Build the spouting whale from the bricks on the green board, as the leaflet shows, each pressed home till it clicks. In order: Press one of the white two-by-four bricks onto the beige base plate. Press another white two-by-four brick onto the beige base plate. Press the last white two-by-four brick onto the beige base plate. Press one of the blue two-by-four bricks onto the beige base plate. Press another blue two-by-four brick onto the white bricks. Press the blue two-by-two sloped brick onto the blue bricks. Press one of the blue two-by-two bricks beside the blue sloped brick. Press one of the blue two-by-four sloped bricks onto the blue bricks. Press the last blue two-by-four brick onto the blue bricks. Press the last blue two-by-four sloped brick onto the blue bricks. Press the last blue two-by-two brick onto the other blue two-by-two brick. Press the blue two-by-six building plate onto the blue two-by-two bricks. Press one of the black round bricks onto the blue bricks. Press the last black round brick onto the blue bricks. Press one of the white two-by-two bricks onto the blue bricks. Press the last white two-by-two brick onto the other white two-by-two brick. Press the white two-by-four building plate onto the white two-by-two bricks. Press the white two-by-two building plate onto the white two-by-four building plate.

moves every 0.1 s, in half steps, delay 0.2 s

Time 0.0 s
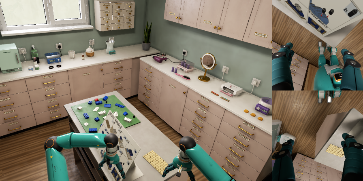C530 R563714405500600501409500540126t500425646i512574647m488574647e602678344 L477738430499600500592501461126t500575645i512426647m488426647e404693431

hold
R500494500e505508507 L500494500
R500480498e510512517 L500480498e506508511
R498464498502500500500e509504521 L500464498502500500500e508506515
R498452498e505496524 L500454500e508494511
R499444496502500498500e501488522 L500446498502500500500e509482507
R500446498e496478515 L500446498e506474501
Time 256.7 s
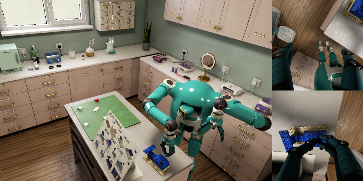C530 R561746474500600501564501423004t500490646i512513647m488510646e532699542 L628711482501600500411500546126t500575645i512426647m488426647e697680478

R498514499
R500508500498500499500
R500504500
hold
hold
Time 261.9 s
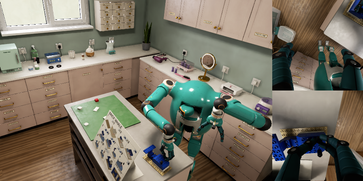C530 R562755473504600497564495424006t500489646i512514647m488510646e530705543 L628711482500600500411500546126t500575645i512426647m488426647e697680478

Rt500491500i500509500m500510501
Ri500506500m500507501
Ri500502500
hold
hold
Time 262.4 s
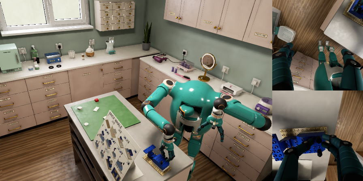C530 R562755473504600497564495424022t500481646i512521647m488518647e530705543 L628711482500600500411500546126t500575645i512426647m488426647e697680478

R500500500
R500496500
R500484500
R500474500502500501500
R501480496504500506500
R505492491506500508500
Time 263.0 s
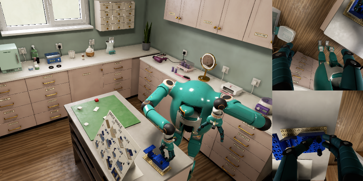C530 R562754473504600497564495424024t500478646i512520647m488520647e530704543 L628711482500600500411500546126t500575645i512426647m488426647e697680478

hold
R501500496501500503500
hold
hold
Rt500505500i500495500m500495500
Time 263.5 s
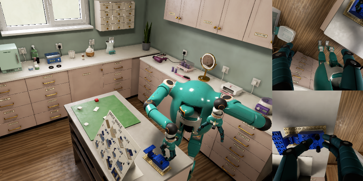C530 R562751472500600500564500423024t500478646i512520647m488520647e534701540 L628711482500600500411500546126t500575645i512426647m488426647e697680478

Rt500506500i500494500
Rt500506500m500494500
Rt500506500i500494500m500494500
Rt500506500i500494500m500494500
Rt500506500i500494500m500494500
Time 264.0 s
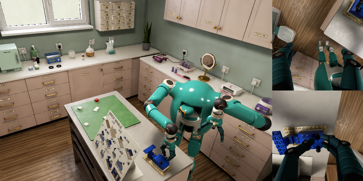C530 R562751472500600500564500423016t500483646i512516647m488516647e534701540 L628711482500600500411500546126t500575645i512426647m488426647e697680478

Rt500506500i500494500m500494500
Rt500506500i500494500m500494500
Rt500502499i500498499m500498499
Rt500508496i500493497m500494497
Rt500515492i500488494m500488494
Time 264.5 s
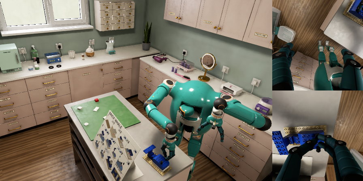C530 R562751472500600500564500423000t500492646i512508647m488507647e534701540 L628711482500600500411500546126t500575645i512426647m488426647e697680478

Rt500522487i500482491m500482491
Rt500519490i500485493m500485493
Rt500511494i500491496m500491496
R500502500t500504498i500497499m500497499
R502504501t500498501i500501501m500501501
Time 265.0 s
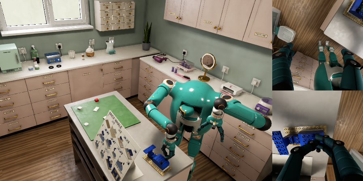C530 R562751472500600500564500423000t500498643i512503645m488503645e534701540 L628711482500600500411500546126t500575645i512426647m488426647e697680478

R501510503e497498501
R499518502t500503498i500498499m500497499
R499522502t500512494i500491496m500490495
R499524502t500520488i500485492m500483491
R499524502i500484492
hold
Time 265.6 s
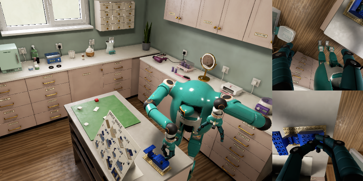C530 R562751472500600500564499423000t500498643i512503645m488503646e534701541 L628711483501600500411500546126t500575645i512426647m488426647e697680478

hold
R499516502i500486494
R500512500t500516491
R498508499
R498504499i500486493
R498494499
R498488499
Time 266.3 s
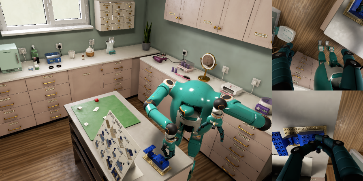C530 R562752472500600500564500423000t500501642i512501645m488502645e534701541 L628711482501600500411500546126t500575645i512426647m488426647e697680478

R500488500t500514491i500488493m500487493
Rt500515491i500487493m500486493
Rt500516490i500486493m500485492
hold
hold
